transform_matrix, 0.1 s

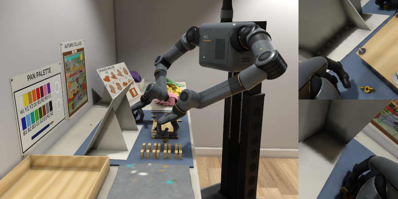R 493 -236 8, 1 -1 -100, 76 -65 1, 3, tips 17 32 107, 25 58 109, 6 44 75, -13 40 67. L 505 127 49, 0 1 -100, -74 67 1, 12, tips 17 -27 108, 26 -66 109, 6 -44 75, -13 -40 67. Base. Camera 1155 1179 557, -46 -85 -26, -88 48 -2
right matrix: 0.646 0.763 0.010 0.493 0.763 -0.646 -0.011 -0.236 -0.001 0.015 -1.000 0.008; gripper: 0.003; thumb: 0.017 0.032 0.107; index: 0.025 0.058 0.109; middle: 0.006 0.044 0.075; ring: -0.013 0.040 0.067
left matrix: -0.674 -0.739 -0.003 0.505 -0.739 0.674 0.006 0.127 -0.002 0.006 -1.000 0.049; gripper: 0.012; thumb: 0.017 -0.027 0.108; index: 0.026 -0.066 0.109; middle: 0.006 -0.044 0.075; ring: -0.013 -0.040 0.067
base: 0.000 0.000 0.000

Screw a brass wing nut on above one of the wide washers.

right matrix: 0.646 0.764 0.002 0.491 0.764 -0.646 -0.011 -0.236 -0.007 0.009 -1.000 0.004; gripper: 0.000; thumb: 0.017 0.031 0.107; index: 0.025 0.055 0.109
left matrix: -0.642 -0.767 0.002 0.505 -0.767 0.642 0.005 0.120 -0.006 0.002 -1.000 0.038; thumb: 0.017 -0.026 0.108
